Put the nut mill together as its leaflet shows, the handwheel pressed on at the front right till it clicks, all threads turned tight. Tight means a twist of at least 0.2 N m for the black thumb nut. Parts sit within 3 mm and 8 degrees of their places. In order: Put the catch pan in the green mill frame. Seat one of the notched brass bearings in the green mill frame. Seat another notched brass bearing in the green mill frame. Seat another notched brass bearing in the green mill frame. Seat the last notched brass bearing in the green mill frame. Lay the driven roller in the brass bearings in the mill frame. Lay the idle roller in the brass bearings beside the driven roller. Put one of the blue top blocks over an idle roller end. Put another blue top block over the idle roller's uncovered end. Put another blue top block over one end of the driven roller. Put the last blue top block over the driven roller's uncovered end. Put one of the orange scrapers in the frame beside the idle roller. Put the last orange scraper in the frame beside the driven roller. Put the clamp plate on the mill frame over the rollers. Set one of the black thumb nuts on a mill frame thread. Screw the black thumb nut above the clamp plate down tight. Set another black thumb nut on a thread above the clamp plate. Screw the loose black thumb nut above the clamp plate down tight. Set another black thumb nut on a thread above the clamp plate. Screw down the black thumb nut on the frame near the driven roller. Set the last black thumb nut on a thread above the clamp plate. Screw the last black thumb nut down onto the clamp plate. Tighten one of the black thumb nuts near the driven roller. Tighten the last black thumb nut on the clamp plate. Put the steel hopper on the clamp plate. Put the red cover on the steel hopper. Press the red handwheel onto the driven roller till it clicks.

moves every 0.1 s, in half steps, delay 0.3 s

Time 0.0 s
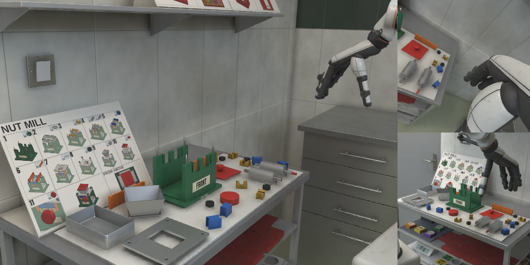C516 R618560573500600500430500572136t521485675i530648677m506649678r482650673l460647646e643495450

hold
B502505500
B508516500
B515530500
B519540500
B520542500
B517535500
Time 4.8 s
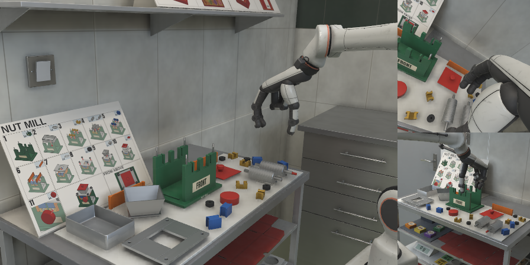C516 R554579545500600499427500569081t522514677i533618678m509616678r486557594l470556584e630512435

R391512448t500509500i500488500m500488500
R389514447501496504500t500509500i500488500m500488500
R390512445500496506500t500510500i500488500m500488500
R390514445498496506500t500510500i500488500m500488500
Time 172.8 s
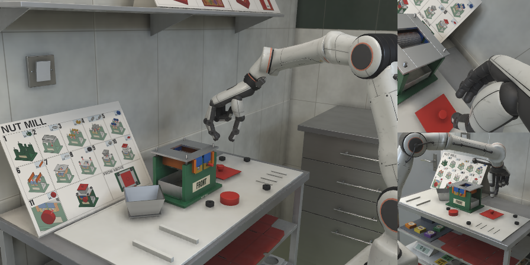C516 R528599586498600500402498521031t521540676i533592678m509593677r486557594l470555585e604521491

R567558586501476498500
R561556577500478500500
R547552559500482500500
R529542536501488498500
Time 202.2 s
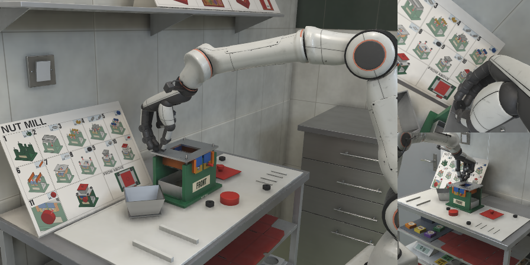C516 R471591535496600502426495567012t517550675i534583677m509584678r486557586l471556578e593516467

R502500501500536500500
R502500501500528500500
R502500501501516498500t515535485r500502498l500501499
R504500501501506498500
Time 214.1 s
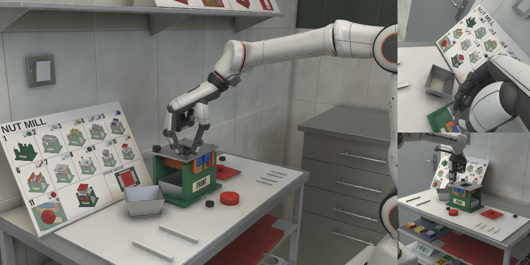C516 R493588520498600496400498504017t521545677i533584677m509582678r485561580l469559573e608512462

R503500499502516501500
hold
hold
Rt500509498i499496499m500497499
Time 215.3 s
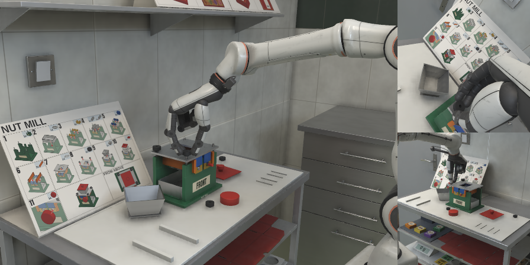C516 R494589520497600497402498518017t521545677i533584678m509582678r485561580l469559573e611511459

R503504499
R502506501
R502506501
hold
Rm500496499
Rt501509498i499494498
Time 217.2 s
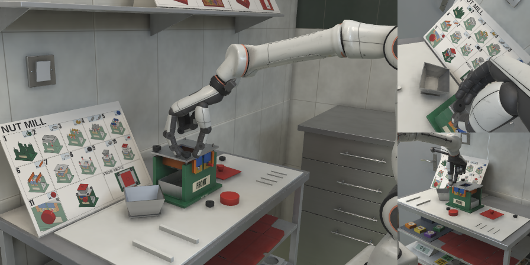C516 R494590520497600497402498518031t521540677i533592678m509592678r486559584l468559575e611511460

R503496497504500499500r500500503l500500503
R502496494504502499500r500500502l501500502
R501498496504502499500r500500501
hold
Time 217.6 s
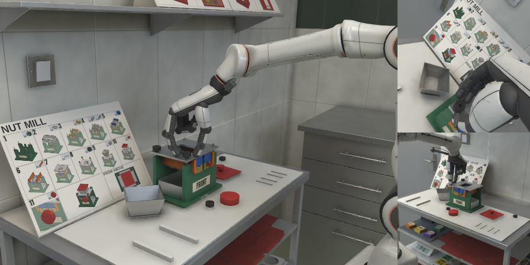C516 R494590520497600498402497518032t521540677i533592678m509593678r486557592l470556583e612511459

hold
R490498492
R481498482502498501500
R492498469
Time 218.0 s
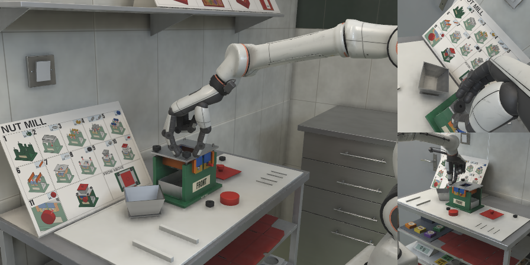C516 R494590519497600500402497519032t521540677i533592678m509593678r486557593l470556584e612511458

R511498464
R528498480
R536498511
R532498546
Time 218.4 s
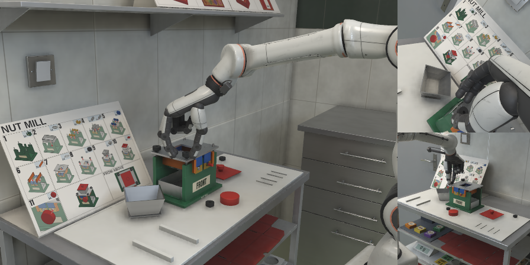C516 R492590515497600501402497518032t521539677i533592678m509593678r486557594l470556584e614511457

R519500564
R501502562m498491497
R486500546m499495498
R473500511i499495498m500499499
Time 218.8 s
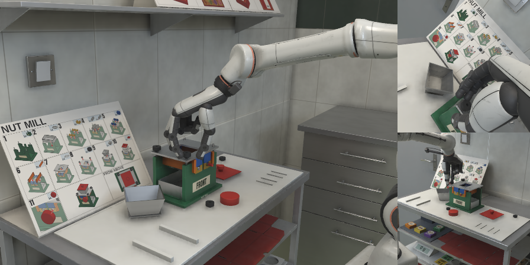C516 R497589518496600501402496517036t521539677i534594679m510599680r486557594l470556584e614511457

R465498479i500499499m500501500
R474498459
R489496449i500501501
R505498444t505504499
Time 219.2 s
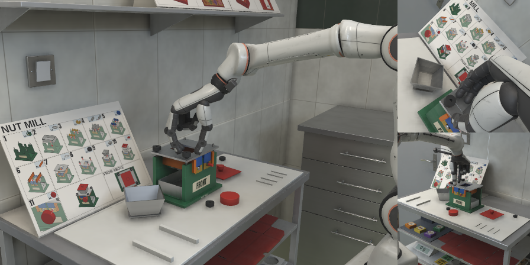C516 R493590525497600500402497518031t521540677i533592678m509592677r486557594l470556584e609512461

R520498452t507508499
R532498482
R539498514t500501500
R532500546t499499500
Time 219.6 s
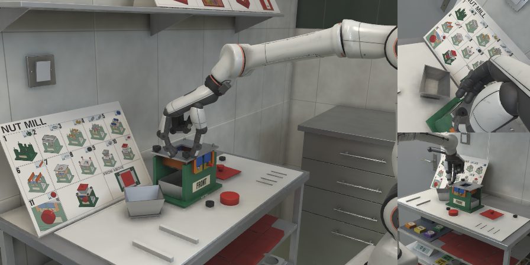C516 R491590515497600501402497518033t520539677i533593678m509593677r486557594l470556584e614511457

R519500564m500496499
R502502560m500491498
R486502546i499495499
R470502513i499494498m500499500
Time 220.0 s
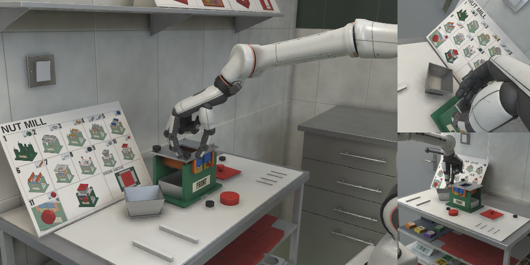C516 R497589518496600501402496517034t522541677i534594679m509598679r486557594l470556584e614511457

R464498481i500498499m500501500
R474498459i501500500
R489496449i500501500
R505498444t505504500
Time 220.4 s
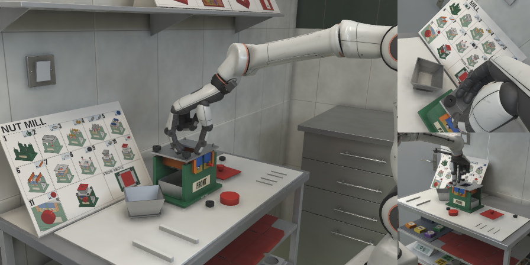C516 R493590525497600500402497518030t521541677i533592678m509591678r486557594l470556584e609512461

R518500451t507508499
R532498482
R540498512t500501500
R533498544t499499500
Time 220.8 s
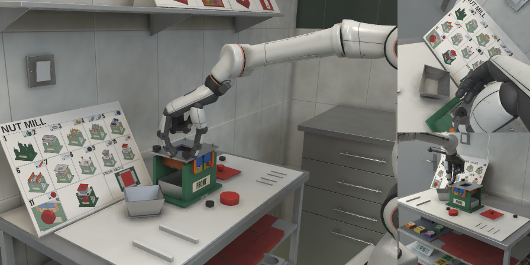C516 R491590515497600501402497518032t521539677i533592678m509592678r486557594l470556584e613511457

R520500563
R503502563m499491498
R486502546i499496500
R472502513i499495500m500499500
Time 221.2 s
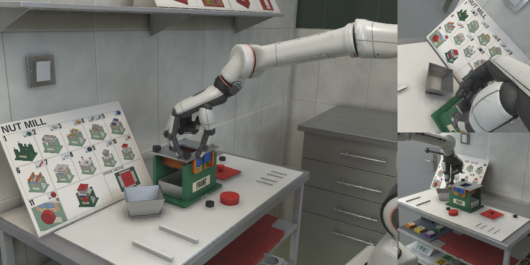C516 R497589518496600501402496517034t522541677i534594678m510599679r486557594l470556584e614511457

R464500481m500501500
R473498458i500499500
R489496449i500501499
R507498445i500501500
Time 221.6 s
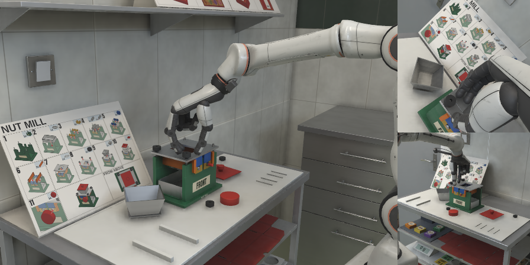C516 R493590525497600500402497518030t521541676i533592678m509591678r486557594l470556584e609512461

R520500452t507508499
R532498482
R538498514t501501500
R530498545
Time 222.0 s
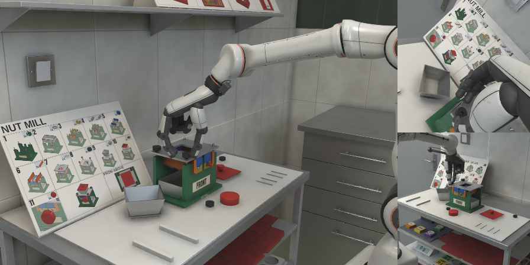C516 R491590515497600501402497518033t520539677i533593678m509592678r486557594l470556584e614511457

R522500563t499499500
R503502561t499499500m499492498
R486502546i499495499
R470502513i499494498m500499500
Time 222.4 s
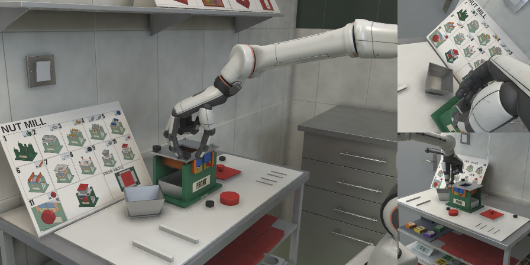C516 R497590518496600501402496517034t522541676i534594679m510598679r486557594l470556584e614511457

R464498481i500498499m500501500
R475498457
R489498449i500501500
R505498444t505504500
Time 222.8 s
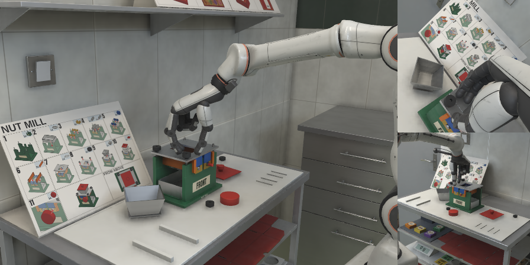C516 R493590525497600500402497518030t521540676i533592678m509592678r486557594l470556584e609512461

R519500454t507508500i500501501
R532498482t503505500
R538498514t500501500
R533498544t499499500
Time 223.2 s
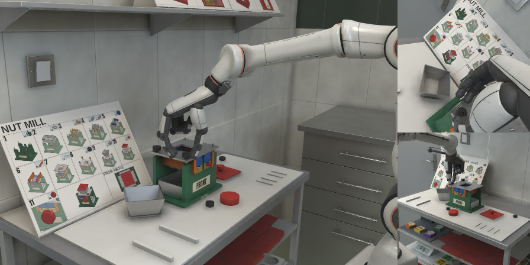C516 R491590515497600501402497518032t521539677i533592677m509593678r486557594l470556584e614511457

R522500563
R503502563m499491498
R483502547i499495499
R470502513i499494498m500499500
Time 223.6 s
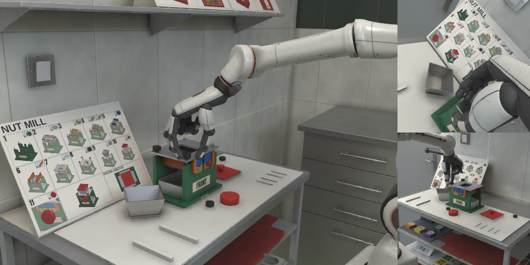C516 R497590518496600501402496517034t522541677i534594679m509599679r486557594l470556584e615511457

R466498483i500498499
R480498480
R495496492i500501501
Rm500501500
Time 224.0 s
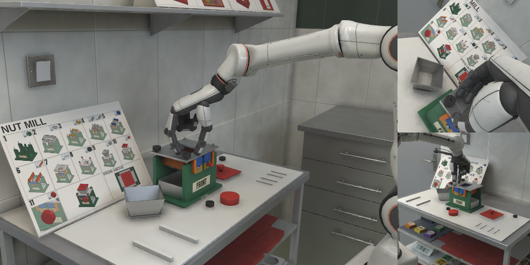C516 R493590525497600500402497518030t522541677i534592678m509591678r486557594l470556584e609512461

Ri500501500
R500498494t503503499
R496498475
R495498456t504504499
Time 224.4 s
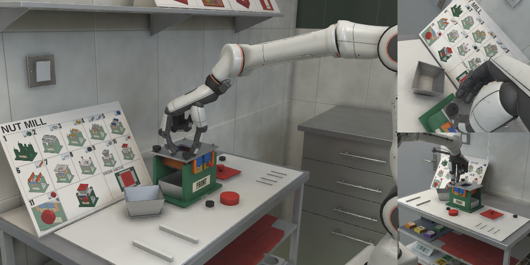C516 R491590523497600501402497518033t519538677i534592678m509593678r486557594l470556584e609512461

R505498444t507506499
R518500451t508510499
R533498480t503505499
R539498514t499500500
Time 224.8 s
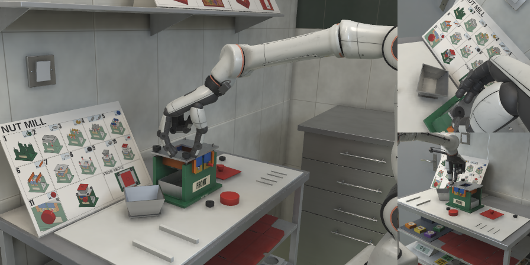C516 R491590516497600501402497518033t521538677i534593678m509593678r486557594l470556584e612511458

R532498546t497498500
R519500564t498498501
R501502562t499498501m499492498
R484502545i499495499
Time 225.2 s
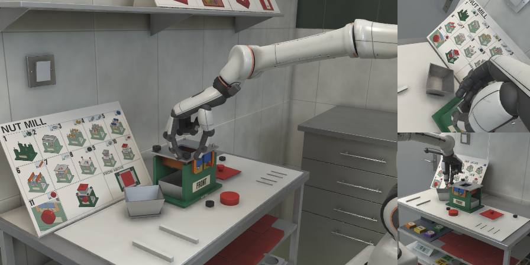C516 R497590517496600502402496517033t523542676i534593678m510600679r486557594l470556584e616510456

R473502511i499495499m500499500
R467500480
R475498457i500500501
R489496449i500501500
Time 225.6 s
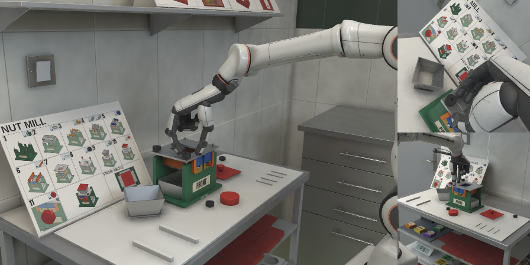C516 R494590526497600500402497518031t522540677i534592678m509592678r486557594l470556584e610511461

R505498446t504504499
R517500453t505508499
R532498482t502504499
R540498512t500501500
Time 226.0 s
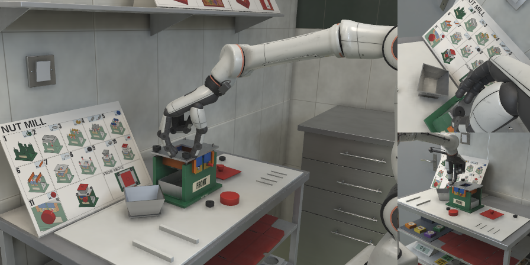C516 R491590516497600501402497518034t520537677i534593678m509592678r486557594l470556584e612511458

R533498544
R519500564t499499500
R503504563m499491497
R486502546i499495500
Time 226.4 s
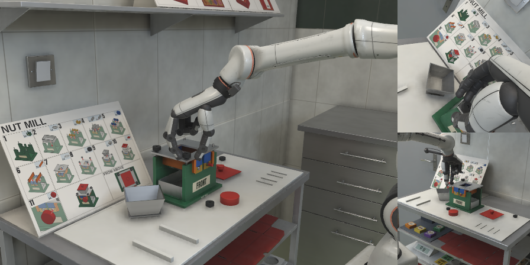C516 R497590516496600502402496517034t522541676i534593678m510600680r486557594l470556584e616510456

R471502511i499494500m500499500
R464498481i500498500m500501501
R474498459
R489498449i500501500
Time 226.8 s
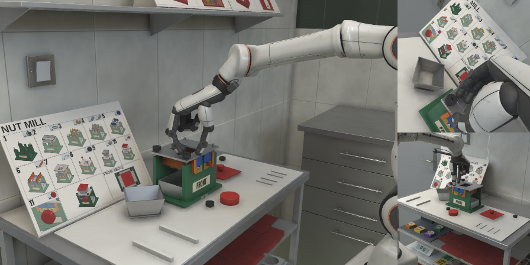C516 R494590525497600500402497518030t521541676i534592678m509591677r486557594l470556584e610511461

R505498444t506504500
R518500451t507507500
R533498480
R539498514t500501500
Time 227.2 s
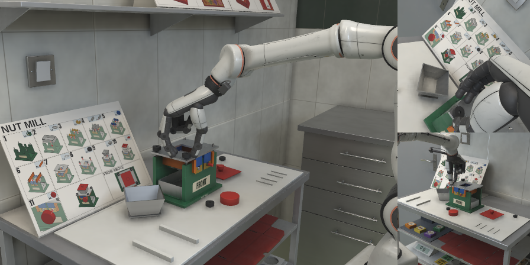C516 R491591516497600501402497518034t519537677i534592678m509592678r486557594l470556584e612511458

R532498546t499500500
R521500565t499499500
R503502561m499492497
R486502546
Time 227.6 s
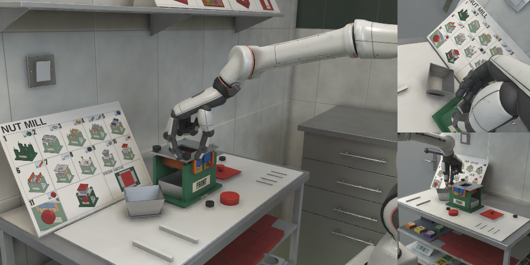C516 R496590517496600502402496517034t522541677i534592678m510600680r486557594l470556584e616510456

R470502513i499494499
R464498481m500501501
R474498459i500500499m500501501
R489498449i500501500
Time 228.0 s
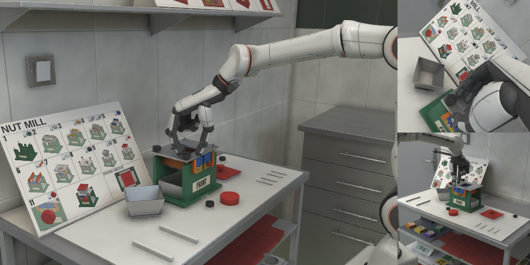C516 R494591526497600500402497518031t521540677i534593678m509592677r486557594l470556584e610511461

R505498444
R518500451t507507499
R533498480t503505499
R539498514t501501500
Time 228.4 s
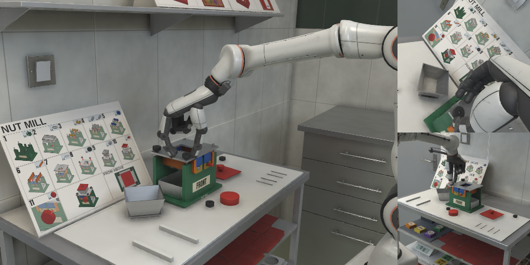C516 R491591516498600501402497518035t519537677i534593678m509593678r486557594l470556584e611511458

R532498546t499500500
R522500563t499499500
R506502553m499491497
R492500527
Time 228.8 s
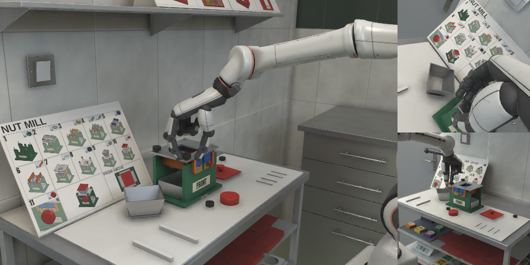C516 R496590516496600502402496517034t522541677i534593678m510600680r486557594l470556584e616510456

R487500495i498492498m500499499
R486498474m500501500
R494498476i499497499
hold
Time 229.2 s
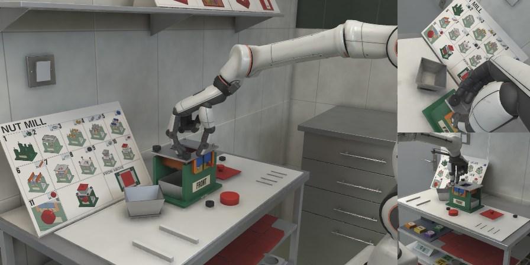C516 R495591522497600501402497518031t521540676i534593678m509591677r486557594l470556584e612511459

R502498501i500501500
Ri501502501
hold
hold
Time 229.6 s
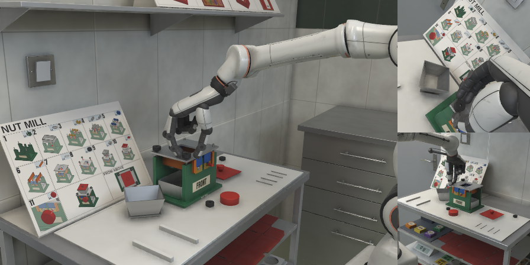C516 R494591519497600501402497518030t521540676i533591677m509592677r486557594l470556584e613511458

R502500501499500502500t500505500i500495500m500496501
R502502501501500504500i500494500
R502502501i500494500m500496500
R503502499499502502500t500504500i500494500m500494500
R503502499500516500500t500504500i500494500m500494500
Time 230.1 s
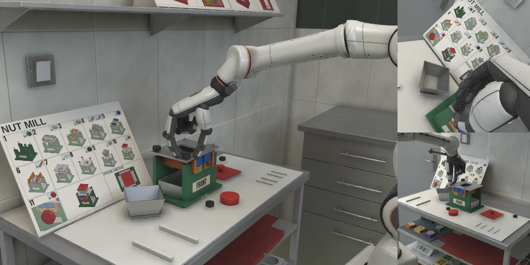C516 R494591520496600501402496518024t521544676i534589678m509590678r486557594l470556584e613511458

R503500499500528500500i500494500
R503502497500532500500t500501500i499497499m500499500
R503502497500534500500t502514496i498492497m500493497r500500498l500500499
R503502497500536500500t504529489i497486494m499487493r500500496l500500496
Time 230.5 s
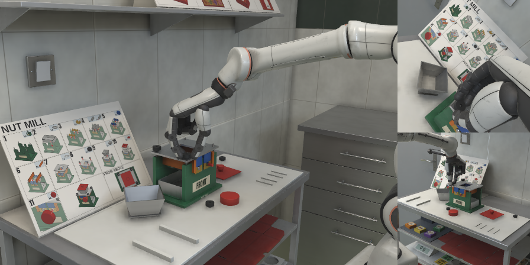C516 R494591519495600501404495528017t521546677i535584679m509585679r486557594l470556584e614511456

R503502499500536500500t506539484i496480492m499481491r500500496l501500496
R503500499501534498500r500500496l501501496
R502500501501534498500m499481491r500500496l501501496
R502500501500536500500t509536485m499480491r500501496
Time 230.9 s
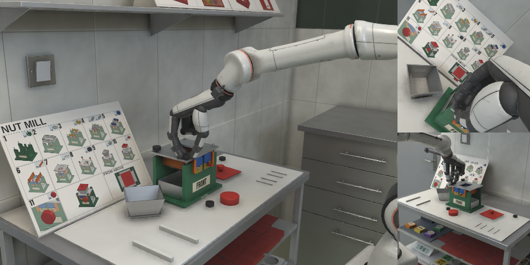C516 R494591519495600502415495552013t519549676i535582678m509584677r486557590l470556581e617510454

R502500501500536500500t510537485r500501496l500501497
R502500501498534499500t511537485r500501496l500501497
R502500501498534499500
R502500501498536499500t513537484r500501496l500501497
